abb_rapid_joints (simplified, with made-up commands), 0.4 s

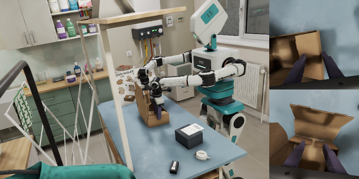R joints 89 26 -87 75 89 -92 -39, 546 -147 82, 0 0 -100, -100 3 0, 55. L joints 95 19 -99 66 106 -77 40, 563 71 79, -1 -20 -98, 8 98 -21, 50. Torso joints 391. Base. Camera 1037 1250 773, -26 -90 -36, -93 33 -15
T_ROB_R: MoveAbsJ [88.7,26.3,-87.2,75.1,88.7,-91.9,-39.4], v10, fine, tool0;
T_ROB_R: g_MoveTo 55.3;
T_ROB_L: MoveAbsJ [94.5,19.2,-99.1,66.2,106.1,-77.1,40.1], v10, fine, tool0;
T_ROB_L: g_MoveTo 50.3;
Set_torso [390.7];
Set_base [0.0,0.0,0.0];

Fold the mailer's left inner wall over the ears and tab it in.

T_ROB_R: MoveAbsJ [87.6,25.7,-87.9,73.5,88.4,-91.2,-40.2], v20, fine, tool0;
T_ROB_R: g_MoveTo 57.5;
T_ROB_L: MoveAbsJ [93.5,11.0,-103.8,60.8,100.7,-79.9,43.7], v100, fine, tool0;
T_ROB_L: g_MoveTo 44.3;
Set_torso [389.8];
Set_base [-0.1,-0.1,0.0];
